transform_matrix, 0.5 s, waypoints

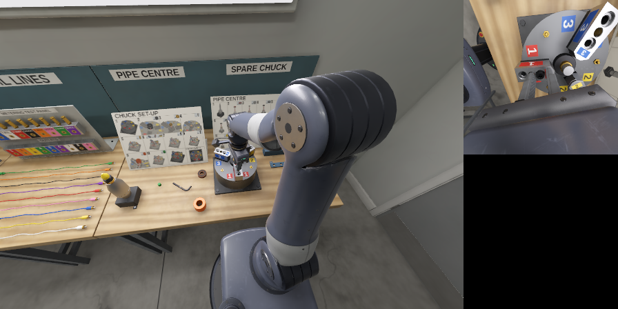R 414 86 153, -1 0 -100, 97 24 -1, 24. Base. Head -5 50. Camera 17 147 699, 64 -6 -77, -9 -100 0
matrix: -0.241 0.971 -0.006 0.414 0.971 0.241 -0.002 0.086 -0.001 -0.007 -1.000 0.153; gripper: 0.024
base: 0.000 0.000 0.000
head: -0.088 0.874

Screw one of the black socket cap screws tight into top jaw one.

matrix: -0.835 0.551 -0.007 0.413 0.551 0.835 -0.002 0.085 0.005 -0.006 -1.000 0.153; gripper: 0.000
head: -0.097 0.868
